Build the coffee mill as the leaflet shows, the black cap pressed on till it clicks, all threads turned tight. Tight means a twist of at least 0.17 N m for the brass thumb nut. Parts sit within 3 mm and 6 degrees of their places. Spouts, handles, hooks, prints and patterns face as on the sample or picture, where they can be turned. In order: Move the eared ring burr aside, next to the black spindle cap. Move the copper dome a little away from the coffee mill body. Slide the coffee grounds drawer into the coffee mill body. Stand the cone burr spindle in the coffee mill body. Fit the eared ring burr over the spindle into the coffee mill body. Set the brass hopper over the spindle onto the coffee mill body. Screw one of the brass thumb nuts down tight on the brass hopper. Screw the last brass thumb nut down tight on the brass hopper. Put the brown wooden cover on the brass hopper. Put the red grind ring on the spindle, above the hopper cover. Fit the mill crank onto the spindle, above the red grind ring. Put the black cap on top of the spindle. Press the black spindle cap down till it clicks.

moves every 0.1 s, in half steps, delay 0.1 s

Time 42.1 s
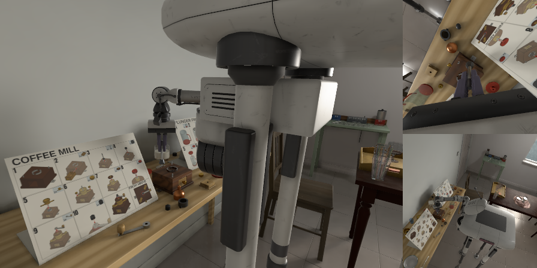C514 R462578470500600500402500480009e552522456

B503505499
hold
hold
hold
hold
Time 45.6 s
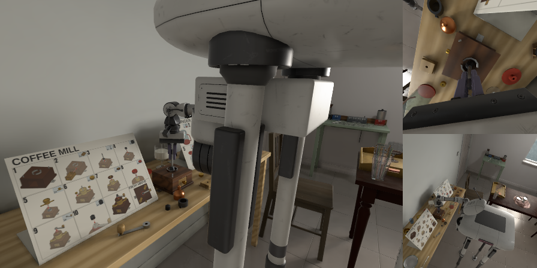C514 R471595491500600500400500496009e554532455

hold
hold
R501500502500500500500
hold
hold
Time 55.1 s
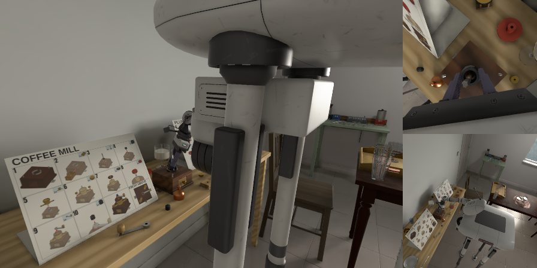C514 R470601490463592487466500594039e565532448

R502504499500466500500
R500504500500470500500
R502504499500474500500
R502504499500482500500
R500506500500490500500
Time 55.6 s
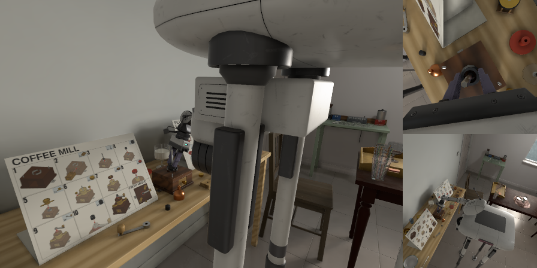C514 R470602490469592476439500580039e561537452

R500508500
R500510500
R500514500
R500500500
hold
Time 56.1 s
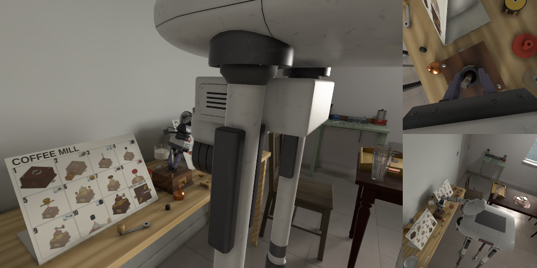C514 R470603490470592475436500577039e560538452

hold
hold
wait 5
R500506500
R500510500
R500514500
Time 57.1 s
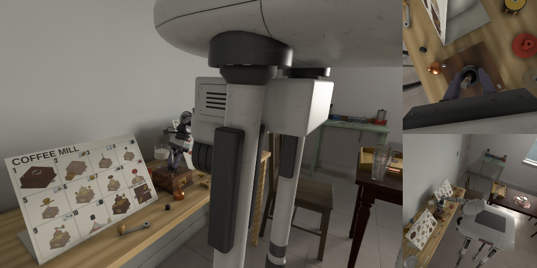C514 R470603490470592475436500577039e560537452

R500500500
hold
hold
hold
hold
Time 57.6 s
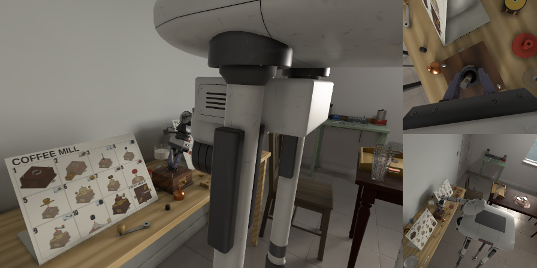C514 R470603490470592475436500577039e560537452

hold
R500500500499504498500
R500500500499510498500
R500500500500518500500
R501498502500526500500
R501498502500530500500
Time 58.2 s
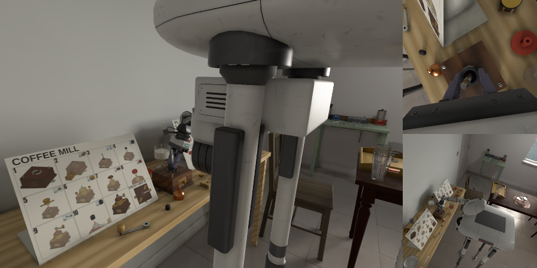C514 R470603490468592477442500581039e561537451

R498498501500532500500
R498498501500534500500
R498496501500534500500
R500496500500532500500
R500498500498528501500
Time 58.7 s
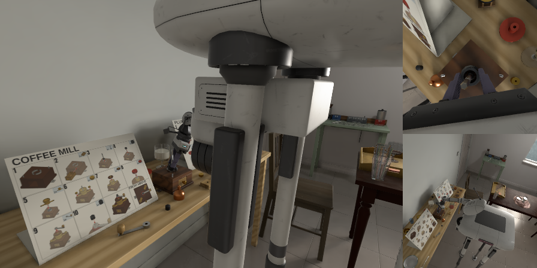C514 R470603491463592488469500595039e565533448

R500498500498520501500
R501498502500512500500
hold
R500500500500502500500
hold
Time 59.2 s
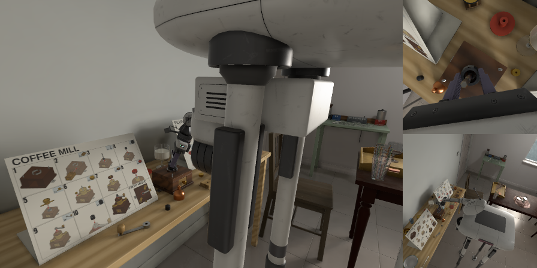C514 R470602491461592494485500599039e567530446

hold
R500500500
R500504500
R500508500
R500510500
R500510500
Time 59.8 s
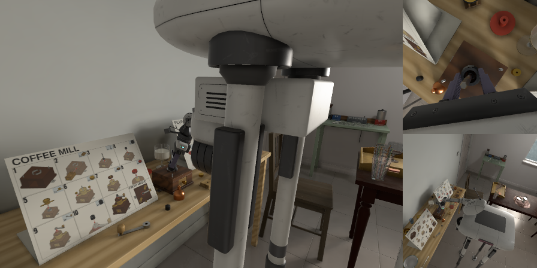C514 R470603491461592494485500599039e567531446

R500510500
R500510500
hold
hold
R501502502500500500515
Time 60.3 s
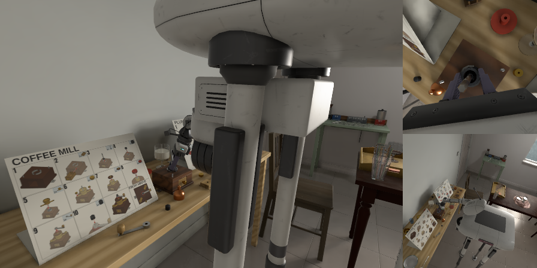C514 R470605491461592494485500599039e567532447

hold
R500502500
hold
hold
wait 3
R500484500
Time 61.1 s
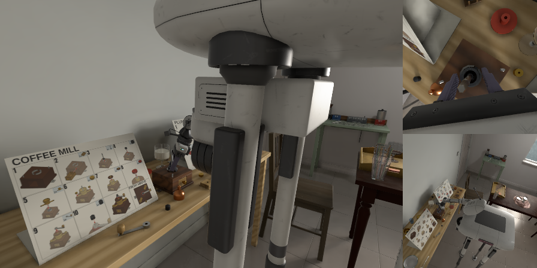C514 R470606491461592494485500599054e567532447

R497464500502500499500
R485442495502496496500
R468426490500492494500
R451418486499492493500
R440416483501490492500
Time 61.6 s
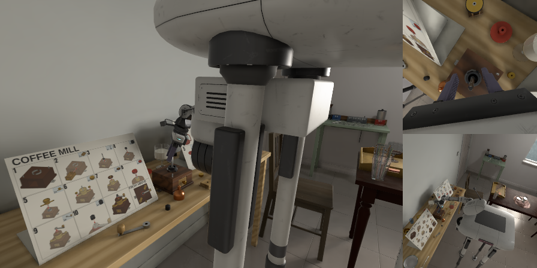C514 R465592489464593494482500598054e564525447

R435416482502490493500
R433418481502490493500e442468521
R431422480502490493500e437482525
R426426479502490493500e431492527
R424430476502490493500e426496527
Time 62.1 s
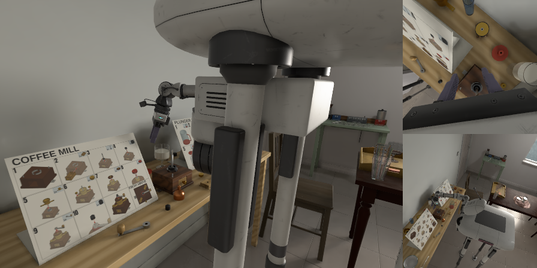C514 R447569485472596492473500596054e549515453

R421436473502490493500e417498526
R417444471502490493500e409498523
R410456469502490493504e402490515
R405474466502490493500e398498513
R402492463502490493512e394512512
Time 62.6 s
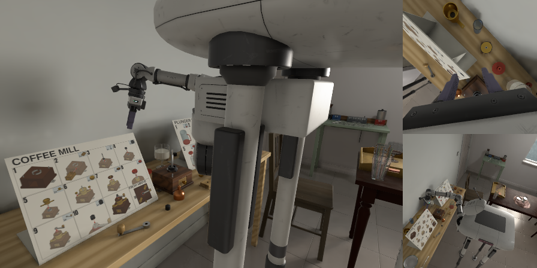C514 R424554477479597491464500593055e525514459

R405514463503490495500e397516506
R408532463505490493507
R412546462505490493500
R417556458503490495508
R424562457503490495500
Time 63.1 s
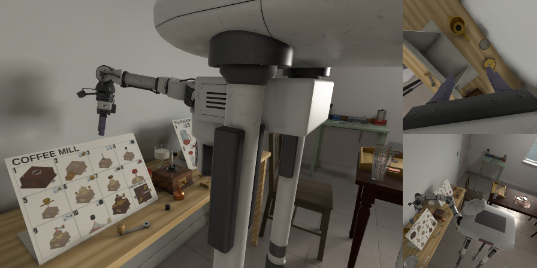C514 R399561466486599493455500589080e498517460

R428566456505490493507
R431568453505492493500
R434572451503492495508
R439572450505490496500
R442574447506490495500
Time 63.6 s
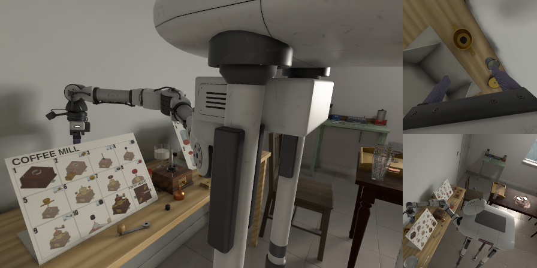C514 R380580454493600495448501585096e476525455

R445576447505490493500
R448580452503490495500
R456582458505490496500
R467578468505492496500
R480560480503494497500
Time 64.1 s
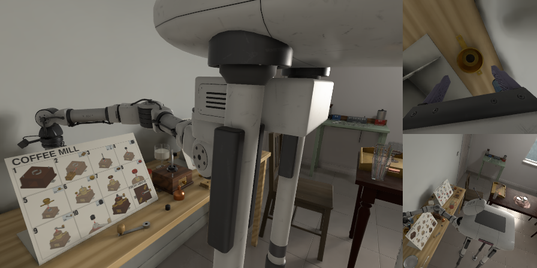C514 R366601441499600499440500580096e458535446

R492542491502496499500
R499520498
hold
hold
hold
R500500500
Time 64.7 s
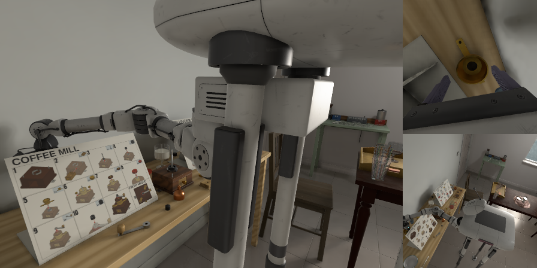C514 R364608439500600500438500578096e454540443

Re497486497
Re496468493
Re495456488
Re491452484
R500500500e490450479
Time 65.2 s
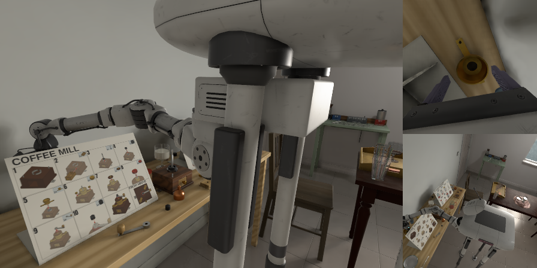C514 R364609439500600500438500578096e453534442

Re488454476
Re486458475
R499500498e488462474
R500500500e492474481
hold
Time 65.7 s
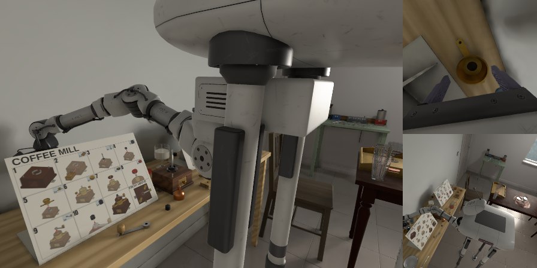C514 R364608439500600500438500578096e450522435

hold
hold
R498508504
R497518508e495524507
R497528508499502498500e498534510
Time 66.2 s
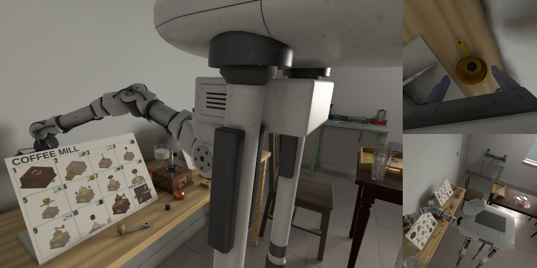C514 R364610440500600500438500578096e449521435

R498532507e498536510
R498528501e499530508
R500520500e502524509
R500510500
hold
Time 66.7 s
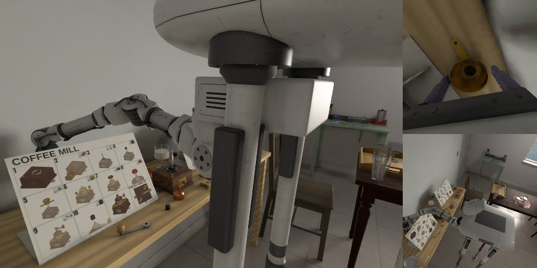C514 R364616441501600499439501579096e449530437

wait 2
R500500500500500500460
R500500500500500500460
R500500500500500500460
hold
R500500500500500500460
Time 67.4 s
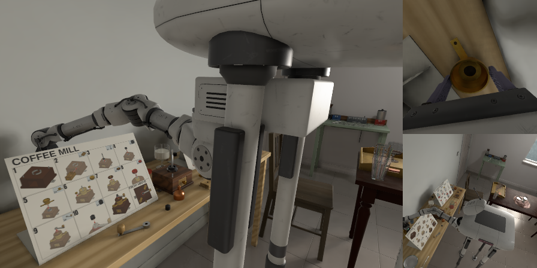C514 R364616441501600499439501579080e449530437

R500500500500500500490
R500500500500500500490
R500500500500500500490
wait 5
R500484500
R501466502
R509444508
R521430516500498500500
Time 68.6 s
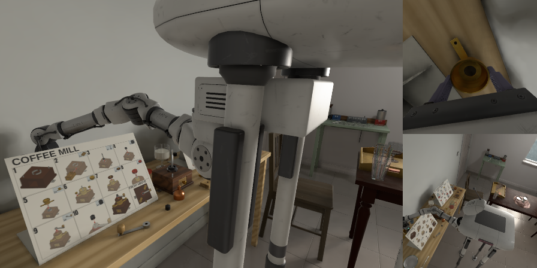C514 R364613441501600500439501579079e450528437

R535420528500492500500
R545416538500488500500e554460533
R550414544500486500500e562466536
R553416547500484500500e562476536
R555418545500484500500e562484536
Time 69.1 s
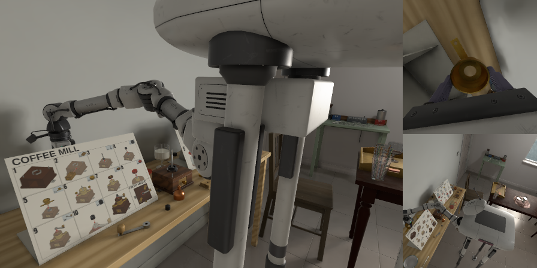C514 R374592449500600500433500574079e462517444

R556420544500484500500e560490533
R557420546500484500500e557494530
R557422548500484500500e555492524
R559424547500484500500e552494521
R560424549500484500500e550490515
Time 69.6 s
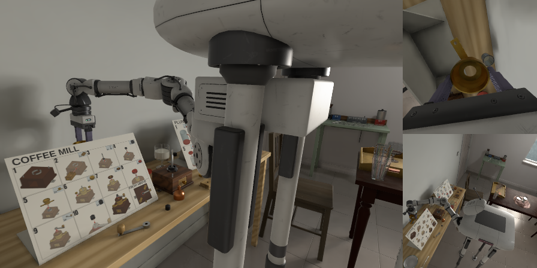C514 R389570461500600500422500563079e479514453

R563428549500484500500
R567430548500484500500
R572436547502484499500
R577444547502484499500
R585456544500486500500
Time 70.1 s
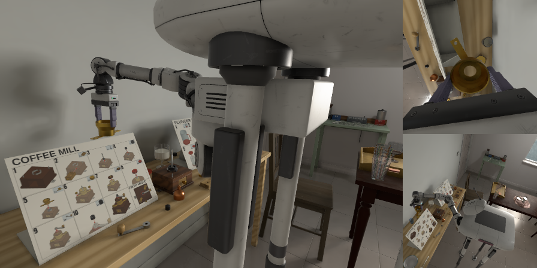C514 R409549475500600501413500549079e497507455

R592468540500486500500
R598486535500484500500
R603502528499484498500
R603516522499484498500
R601528519500484500500
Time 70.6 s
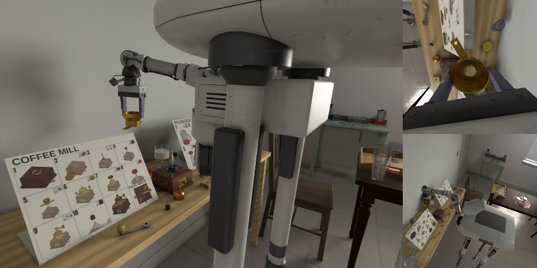C514 R432544484500600500407500537079e516506457

R598540519500484500500
R594546517500484500500
R588556514500484500500
R583564514500484500500
R571570513500486500500e565532487
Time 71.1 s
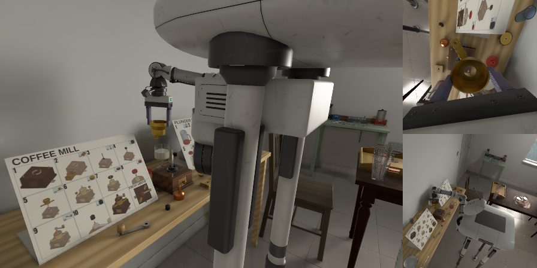C514 R459556489500600500402499522079e541514455

R559574510500488500500e553534489
R534580505500492500500
R513584502500496500500
R500588500
R499586498
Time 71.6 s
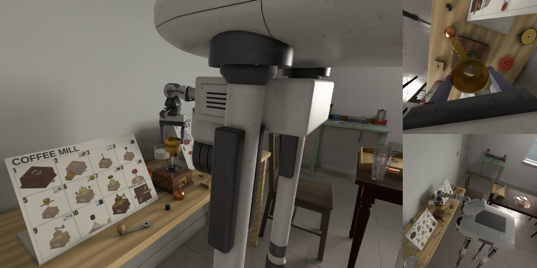C514 R471577491499600500401499512079e554524453

R500566500
R500542500
R500520500
R500506500
hold
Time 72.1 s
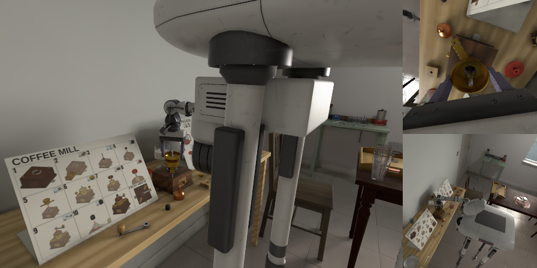C514 R471593491500600500401500512079e554532455

hold
R500502500
R500506500
R499508498
R499508498
R500510500
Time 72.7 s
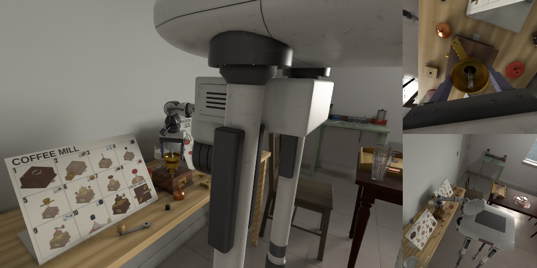C514 R471594491499600500401499512079e554533455

R500510500
R500510500
R500510500
R498510501
R498510501
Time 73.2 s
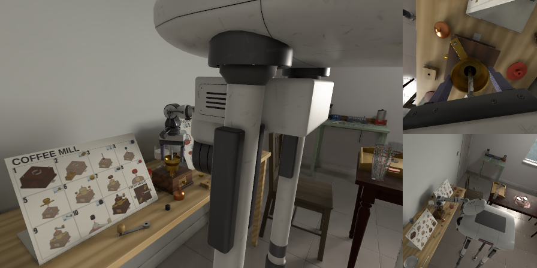C514 R471597491500600500401500512079e554534455

R500510500
R500510500500498500500
hold
hold
R499504498500500500517
hold
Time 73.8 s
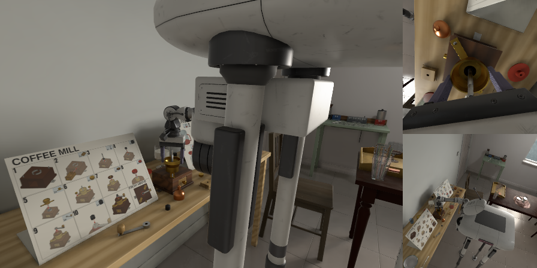C514 R471599491500600500401500512079e554535455

hold
R500502500
hold
hold
hold
